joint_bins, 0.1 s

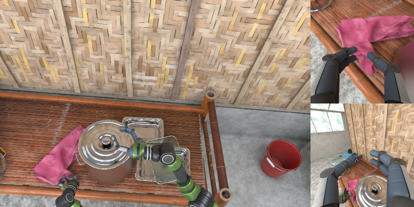R joints -59 109 36 41 -60 66, 450 495 694, 59 81 4, 81 -59 0, 35, tips 0 -27 146, 12 26 147, -12 26 146. L joints 71 49 85 60 -102 73, 441 835 114, 56 51 -65, 67 -74 0, 23, tips 0 20 146, 12 -20 147, -12 -21 147. Torso joints 10. Camera -176 384 1783, 60 -3 -80, 4 -100 7

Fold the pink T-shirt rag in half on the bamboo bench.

128 128 128 128 128 128 70 128 128 128 128 128 128 128 128 128 127 128 128 126 128 130 26 128 127 128 128 129 128 128 129 128 128
